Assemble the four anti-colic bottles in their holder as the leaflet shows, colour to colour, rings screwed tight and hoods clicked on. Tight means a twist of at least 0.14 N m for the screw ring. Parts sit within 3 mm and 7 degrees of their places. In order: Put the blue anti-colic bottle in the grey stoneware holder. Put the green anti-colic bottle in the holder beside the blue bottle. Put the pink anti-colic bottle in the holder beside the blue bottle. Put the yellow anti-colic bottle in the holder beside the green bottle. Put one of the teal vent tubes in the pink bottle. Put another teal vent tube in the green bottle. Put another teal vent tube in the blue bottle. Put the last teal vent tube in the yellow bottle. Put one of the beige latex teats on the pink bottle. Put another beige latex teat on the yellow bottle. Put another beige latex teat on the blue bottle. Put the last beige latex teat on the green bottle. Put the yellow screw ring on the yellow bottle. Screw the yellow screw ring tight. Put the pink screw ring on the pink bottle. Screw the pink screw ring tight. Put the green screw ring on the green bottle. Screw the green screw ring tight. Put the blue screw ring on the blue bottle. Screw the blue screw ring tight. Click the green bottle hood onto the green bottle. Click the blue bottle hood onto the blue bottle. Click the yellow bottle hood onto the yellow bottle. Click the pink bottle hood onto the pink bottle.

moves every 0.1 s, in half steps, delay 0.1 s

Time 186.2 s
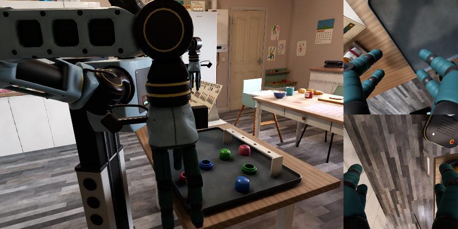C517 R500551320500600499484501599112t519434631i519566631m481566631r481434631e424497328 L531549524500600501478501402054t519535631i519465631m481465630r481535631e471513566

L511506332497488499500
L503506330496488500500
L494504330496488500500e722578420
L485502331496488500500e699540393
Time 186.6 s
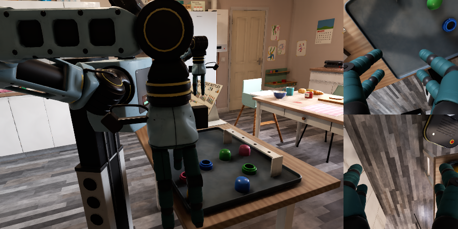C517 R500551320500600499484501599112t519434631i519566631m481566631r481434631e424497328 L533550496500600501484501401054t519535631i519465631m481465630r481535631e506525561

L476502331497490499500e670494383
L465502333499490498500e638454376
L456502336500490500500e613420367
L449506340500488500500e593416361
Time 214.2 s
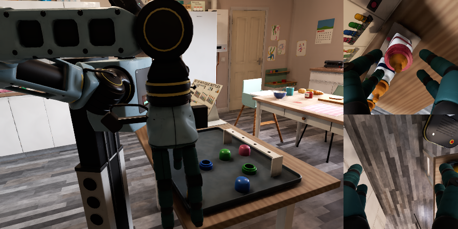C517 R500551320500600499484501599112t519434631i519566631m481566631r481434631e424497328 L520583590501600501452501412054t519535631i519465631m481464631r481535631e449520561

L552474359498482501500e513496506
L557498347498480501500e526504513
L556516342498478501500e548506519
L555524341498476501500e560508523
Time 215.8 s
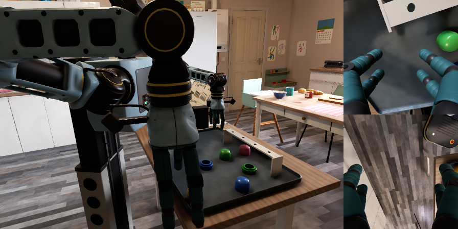C517 R500551320500600499484501599112t519434631i519566631m481566631r481434631e423497328 L556594492499600501507501400054t519535631i519465631m481465631r481535631e518531553

L555530341498474497500
L554530342498476497500
L554530342498478497500
L552532343499480498500
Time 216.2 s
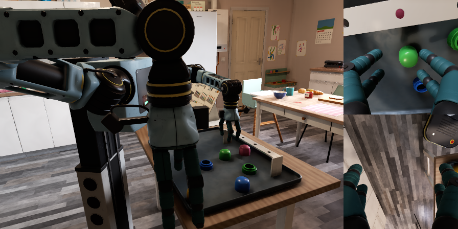C517 R500551320500600499484501599112t519434631i519566631m481566631r481434631e423497328 L565599466499600501521501402054t519535631i519465631m481465631r481535631e536535532

L549534349497482499500
L543538364496484498500
L532544400498488497500
L519548441
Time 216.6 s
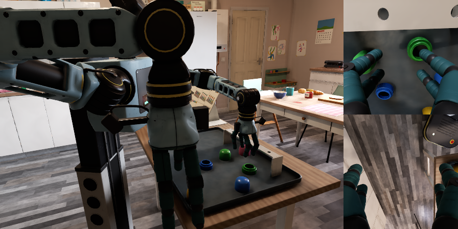C517 R500552320500600500484500599112t519434631i519566631m481566631r481434631e423497328 L573604442499600501531501405054t519535631i519465631m481465631r481535631e543540509

L508538474498496497500
hold
L499508498
hold
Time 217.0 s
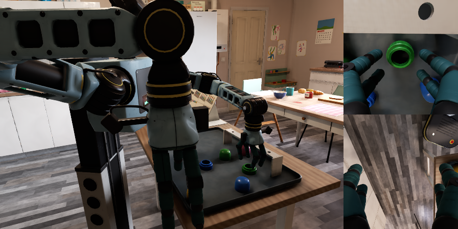C517 R500551320500600500484500599112t519434631i519566631m481566631r481434631e423497328 L575610437500600500533500406054t519535631i519465631m481465631r481535631e543542505

hold
L498500501
hold
hold
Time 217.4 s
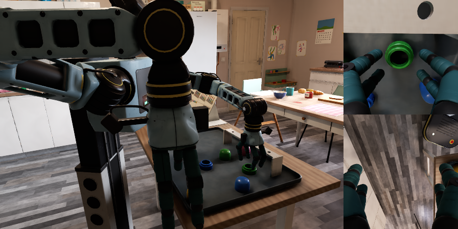C517 R500552320500600500484500599112t519434631i519566631m481566631r481434631e423497328 L575610437500600500533500406054t519535631i519465631m481465631r481535631e543542505

L496500505
hold
L498498504
hold
L499498503
hold
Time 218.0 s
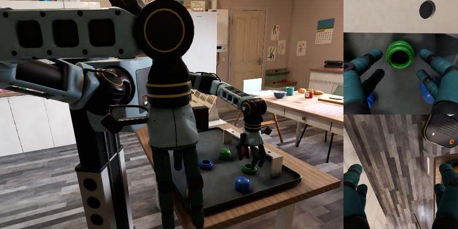C517 R500552320500600500484500599112t519434631i519566631m481566631r481434631e423497328 L575610437500600500533500406054t519535631i519465631m481465631r481535631e543542506

hold
L498522504
L496544505
L495552503
L497544502
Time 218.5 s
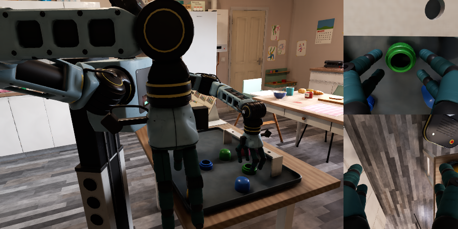C517 R500552320500600500484500599112t519434631i519566631m481566631r481434631e423497328 L574616437500600500533500406054t519535631i519465631m481465631r481535631e542544505

L497528502
hold
hold
Lt500494500i500506501m500506500r500494501
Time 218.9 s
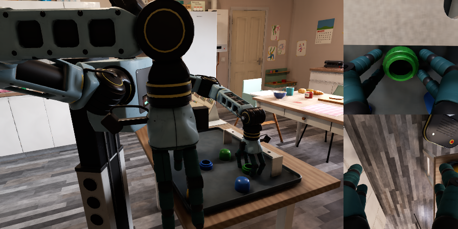C517 R500552320500600500484500599112t519434631i519566631m481566631r481434631e423497328 L574619437500600500533500406054t519535631i519465631m481465631r481535631e542546504

Lt500488500i500512501m500512500r500488501
Lt500488500i500512500m500512500r500488500
Lt500489500i500512500m500512500r500488500
Lt500498499i500506498m500506498r500495498
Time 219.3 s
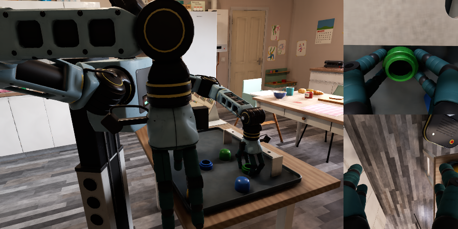C517 R500552320500600500484500599112t519434631i519566631m481566631r481434631e423497328 L574619437500600500533500406038t519526632i519472632m481472632r481527632e542546505

Lt500494497i500512496m500512496r500489496
Lt499490496i500518494m500518494r500484494
Li500516495m500516495
Lr500484496
hold
Lr500485496
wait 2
L498472504
L494446513500494500500
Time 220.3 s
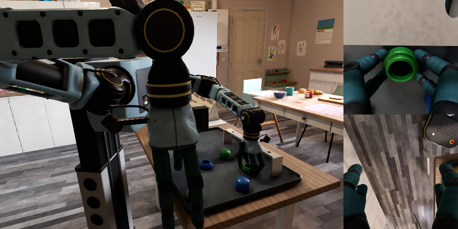C517 R500552320500600500484500599112t519434631i519566631m481566631r481434631e423497328 L574619437500600500533500406037t519526631i519473631m481473631r481527631e542546505

L483424542500478500500
L467420579500458500500
L453428615500438500500
L442444640500424500500e455468642
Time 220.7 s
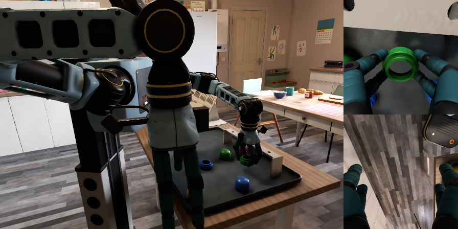C517 R500552320500600500484500599112t519434631i519566631m481566631r481434631e423497328 L571608444501600500546499411037t519526631i519473631m481473631r481527631e541540518

L436458653501412502500e437472646
L432466658499404503500e418472642
L432468658500398504500e403470635
L434470656500394504500
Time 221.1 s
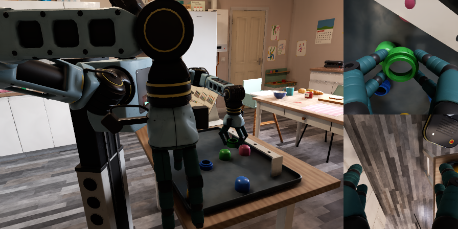C517 R500551320500600500484500599112t519434631i519566631m481566631r481434631e423497328 L562600469502600499583498444037t519526631i519473631m481473631r481527631e529536542

L436470653500390504500
L438472647502388503500
L439474642502388503500
L440474639502390503500
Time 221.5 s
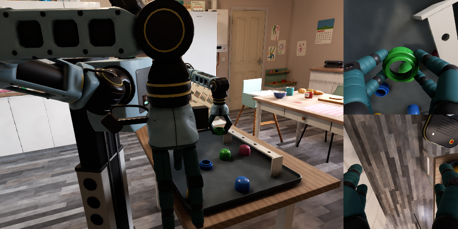C517 R500551320500600500484500599112t519434631i519566631m481566631r481434631e423497328 L552596493501600499600499502037t519526631i519473631m481473631r481527631e508530560

L442474635501390502500
L444474634501390502500
L445474632501388502500e357462521
L444474630499388503500e362468506
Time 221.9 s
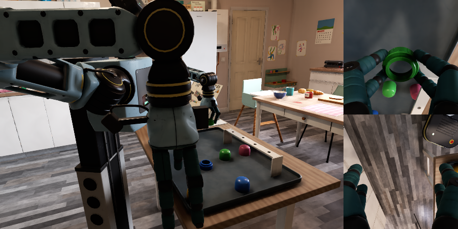C517 R500551320500600500484500599112t519434631i519566631m481566631r481434631e424497328 L543591515501600500580499559037t519526631i519473631m481473631r481527631e484522567

L445474629499388503500e368474496
L444474627501390502500e376476486
L445476629501390502500e388480479
L445476629501390502500
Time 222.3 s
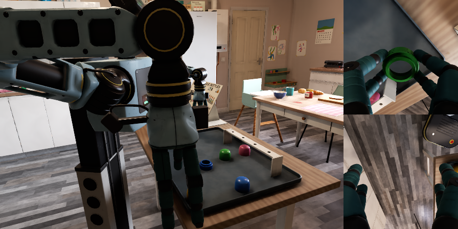C517 R500551320500600500484500599112t519434631i519566631m481566631r481434631e424497328 L535587536501600499530500595037t519526631i519473631m481473631r481527631e463518566

L445474629501390502500
L444474630501390502500
L445474632501390502500e438490473
L443474633501390502500e449494476
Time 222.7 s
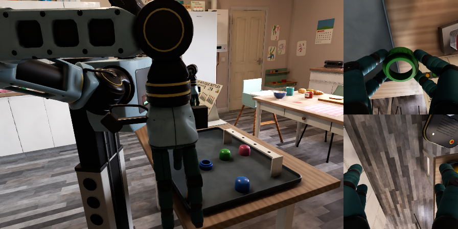C517 R500551320500600500484500599112t519434631i519566631m481566631r481434631e424497328 L527583558500600499469501595037t519526631i519473631m481473631r481527631e450515561

L444474634500390500500e460494479
L441474638503390501500e473496486
L440472644503390501500
L439470646503390501500
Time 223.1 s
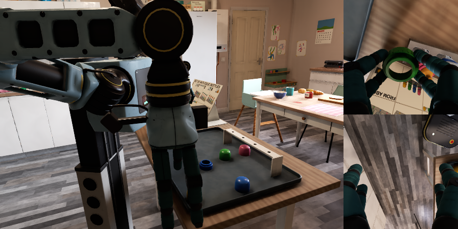C517 R500551320500600500484500599112t519434631i519566631m481566631r481434631e424497328 L518579580500600499419501558037t519526631i519473631m481473631r481527631e445514558

L438470652501392502500
L437470654501396502500e525494511
L436472657503402501500e539502519
L435478655503408501500e551510524
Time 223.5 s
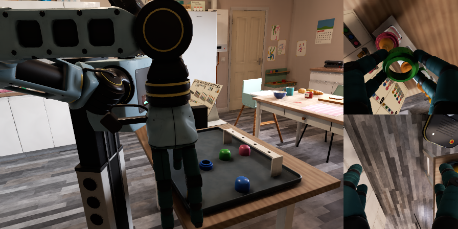C517 R499551320500600500484500599112t519434631i519566631m481566631r481434631e424497328 L508574605500600498400500502037t519526631i519473631m481473631r481527631e448513560

L441498645503418501500
L447520628504430502500
L463544591504450502500
L478554554505468501500
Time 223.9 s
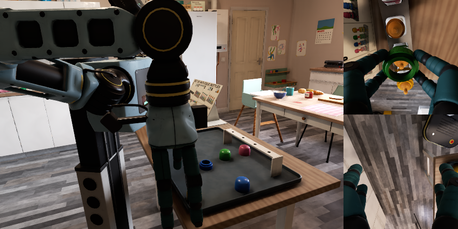C517 R499551320500600500484500599112t519434631i519566631m481566631r481434631e423497328 L498574628501600498410500457036t519526631i519474631m481473631r481527631e459517565

L491542524505484501500
hold
hold
L500502500
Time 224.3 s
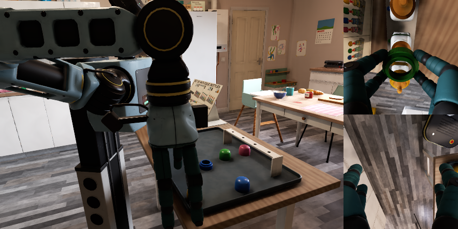C517 R500551320500600500484500599112t519434631i519566631m481566631r481434631e424497328 L497581633500600499415500448036t519526631i519474631m481473631r481527631e462519565

hold
hold
hold
hold
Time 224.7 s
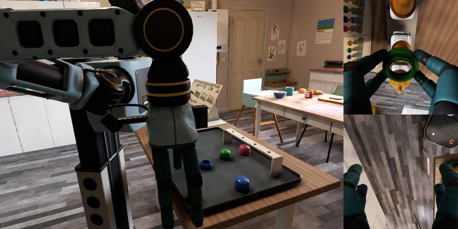C517 R500551320500600500484500599112t519434631i519566631m481566631r481434631e424497328 L497581633500600500415500448036t519526631i519474631m481473631r481527631e462519565

L501498497
L501498495
hold
L500498496
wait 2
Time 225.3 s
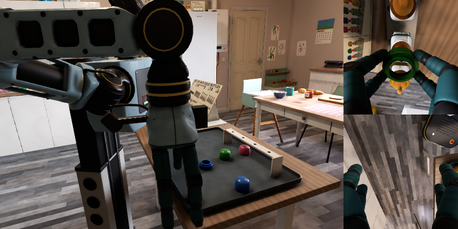C517 R500551320500600500484500599112t519434631i519566631m481566631r481434631e424497328 L497581633500600500414500448036t519526631i519474631m481473631r481527631e461518565

hold
L499522498
L499544498
L499560498
L499560498
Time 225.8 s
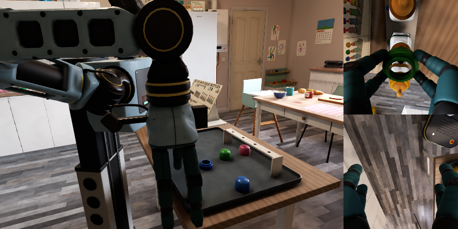C517 R500551320500600500484500599112t519434631i519566631m481566631r481434631e424497328 L497585633500600500414500448036t519526631i519474631m481473631r481527631e462520565

L499552498
L499540498500500500500
L499524498
hold
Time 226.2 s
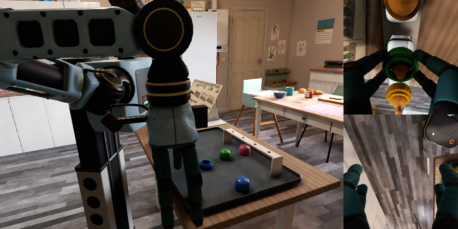C517 R500551320500600500484500599112t519434631i519566631m481566631r481434631e424497328 L497594632500600500415500448036t519526631i519474631m481473631r481527631e463523566

hold
hold
Re502500499 L499502498500530500500e500510500
L499502498500564500500
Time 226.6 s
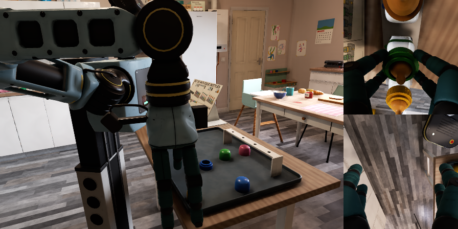C517 R500551320500600500484500599112t519434631i519566631m481566631r481434631e424497328 L497595632500600500414500449036t519526631i519474631m481473631r481527631e463523566

L499502498500600500500
L500502500500626500500
L500502500500640500500e498508501
L500502500500648500500
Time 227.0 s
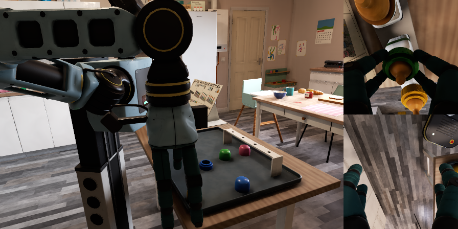C517 R499551320500600500484500599112t519434631i519566631m481566631r481434631e424497328 L496595633500600500400500501036t519526631i519474631m481473631r481527631e463524566

L499502498500650500500
L499502498500650500500e501508502
Re501496502 L502502499500650500500
L502502499500650500500
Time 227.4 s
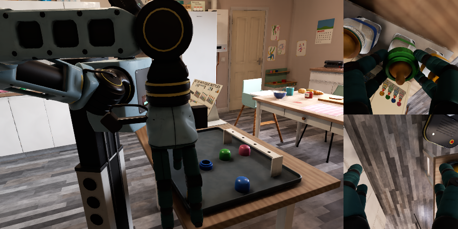C517 R500551320500600500484500599112t519434631i519566631m481566631r481434631e424498328 L496595633500600500434500575036t519526631i519474631m481473631r481527631e463525566

Re501492502 L502502499500652500500t500491498i499515496m499516496r499485496e500508500
L500502500500652500500i499515496m499516496r499485496
L500502500500652500500i499515496m499516496r499485496
L502502499500650500500i499515496m499515496r499485496e498508497
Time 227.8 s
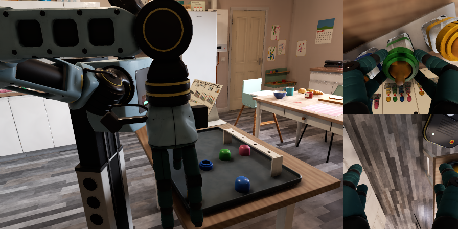C517 R499551320500600500484500599112t519434631i519566631m481566631r481434631e424497328 L496595633500600500513500599036t519526631i519474631m481473631r481527631e463526566

L501502497500650500500i499515496m499515496r499485496
L501502497500650500500i499515496m499515496r499485496
L501502497500650500500i499515496m499515496r499485496
L502502499500650500500i499515496m499515496r499485496e500508500
